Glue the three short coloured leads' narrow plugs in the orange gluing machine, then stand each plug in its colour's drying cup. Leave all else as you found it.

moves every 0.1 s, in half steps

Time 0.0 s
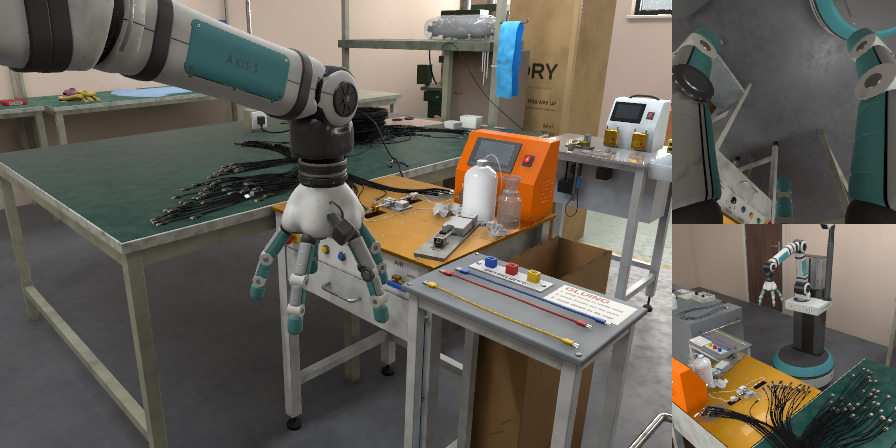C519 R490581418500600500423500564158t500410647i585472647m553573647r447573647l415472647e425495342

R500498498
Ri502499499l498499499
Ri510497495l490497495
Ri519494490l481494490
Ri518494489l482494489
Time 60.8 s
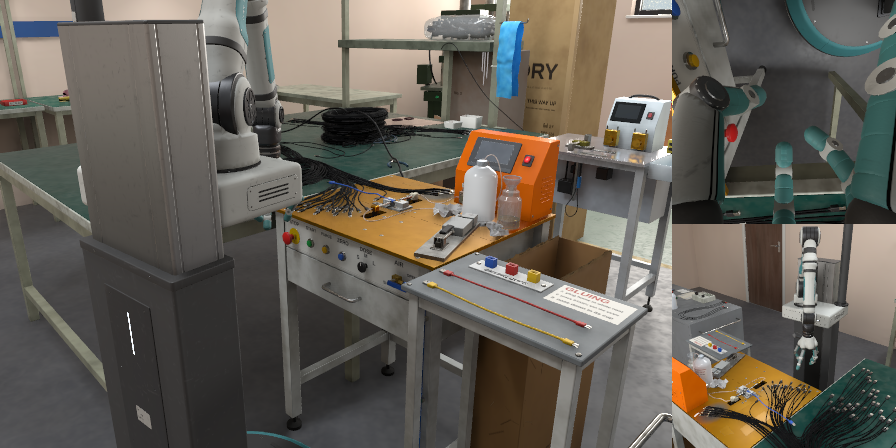C519 R451614587500600500405500531046t500462647i610464632m516522647r484522647l388464630e447456551

R480612480500516500500t500511500m497496500r503496500
R493610493502510502500t500511500m498497500r502497500
R507592505t500508500m499499500r501499500
R517568512t500504498i502499498m496495498r504495498l500500499
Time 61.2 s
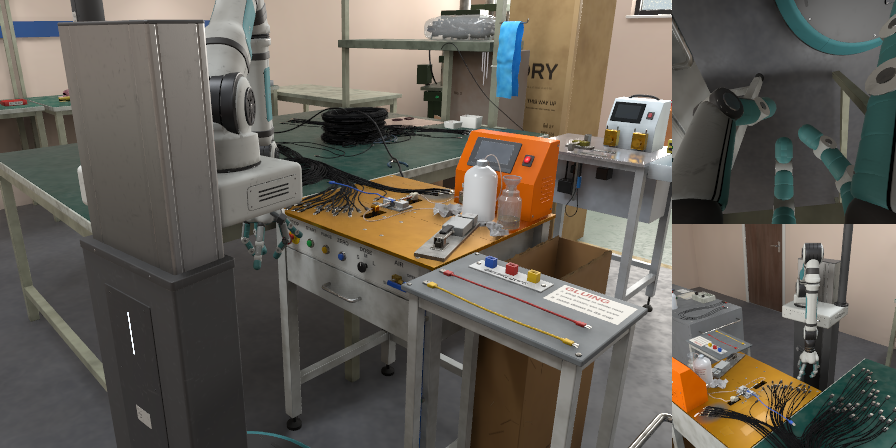C519 R449637585500600500408500539031t500475647i610464631m513519647r487518647l388464630e448473571

R522540516500500500500t500501500m499499500r501499500l499500499
R522520516t500501500
R518506514t500508497i501500499m497495497r503496497l499500499
R515500510t500500501i502500498m501500500r499501500l497499497
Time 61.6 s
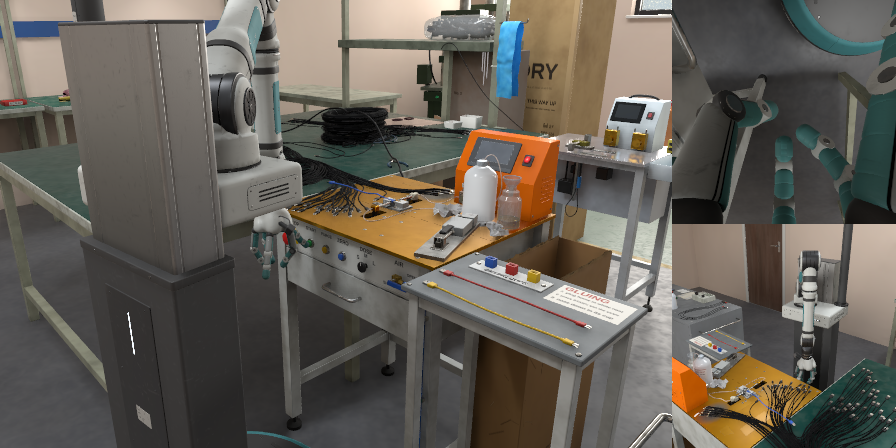C519 R453643589500600500408500539024t500479645i611464631m511516646r489515646l390465632e451479576

R511498507t500499500m501500500r500501500
R509498505t500504498i501500499m497497498r502497498l497499497
R505498506t500512494i498500502m493491495r506491495l500499500
Rt500512494i495501504m493491495r507491495l502500501
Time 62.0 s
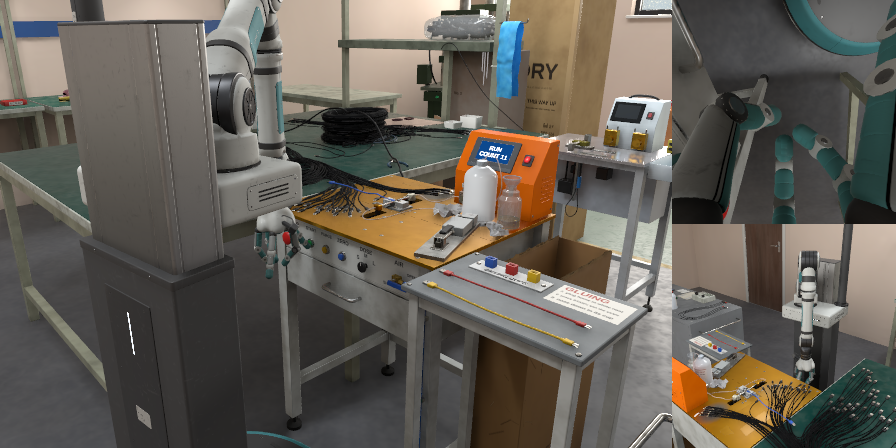C519 R455643590500600500408500539014t500484643i609465633m509512643r491512643l395466636e453479576

R498496498t500494503i501499499m504505503r496505503l493498494
R491496491t500490506i505498495l492498493
R484490484l492497493
R478480480i504499496l493498494
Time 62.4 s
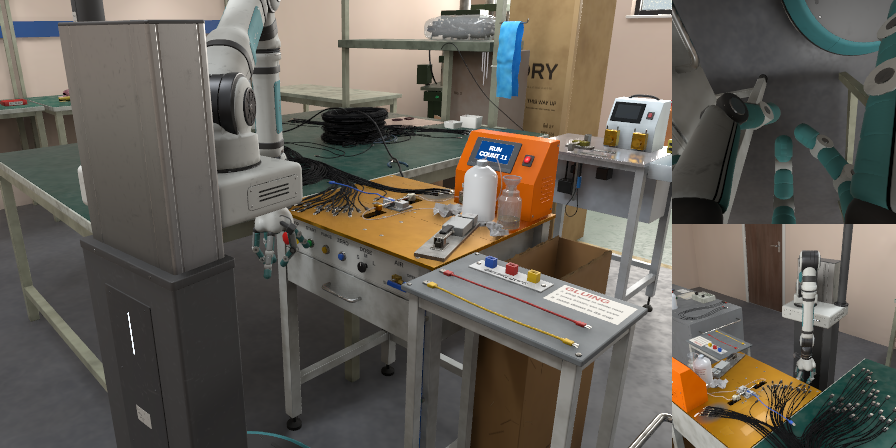C519 R453642589500600500408500539024t500480646i609464632m512516646r488516646l391465633e451478576

R475462474i503499498l494498494
R475442474l498499498
R484416482i503499497
R495398494
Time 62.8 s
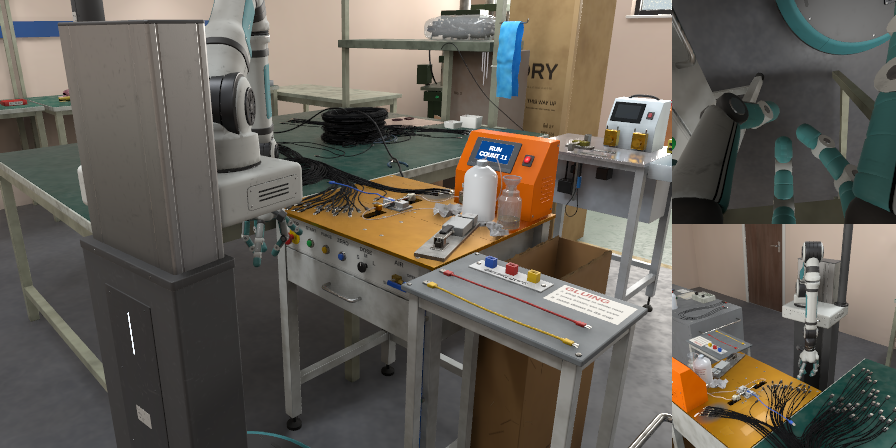C519 R448630584500600500408500539026t500479647i612463630m512517646r487517646l388463630e447467566

R515392510
R533396527500502500500l499500499
R555410544500506500500
R571426561498508500500
